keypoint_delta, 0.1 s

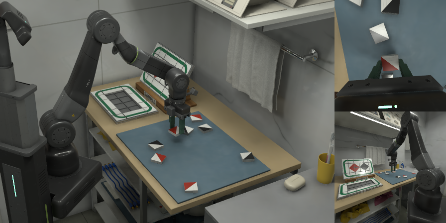R 57 1145 1856, 1 100 0, 66 -1 -75, 47. Base. Camera 1215, 1 50 87, 100 -2 0

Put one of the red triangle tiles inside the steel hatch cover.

R472497543506499496491500509 B500500500
